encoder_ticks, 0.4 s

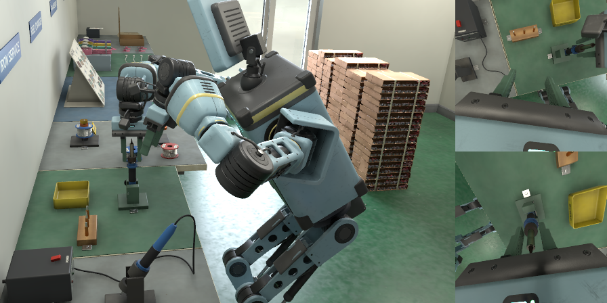R joints 139 4 -93 79 -74 91 167, 507 43 155, 0 0 -100, 100 -5 0, 32. L joints 133 53 -64 117 -81 103 40, 469 228 263, 30 -14 -95, -43 -90 0, 60. Torso joints 323. Base. Camera 567 1409 728, -23 -90 -37, -97 23 6
3629,2094,987,2949,1210,3085,3954,32,3566,2652,1317,3376,1131,3219,2508,60,323,0,0,2048

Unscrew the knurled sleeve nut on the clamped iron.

3621,2095,999,2948,1201,3094,3823,0,3566,2651,1317,3376,1132,3220,2508,60,323,0,0,2048
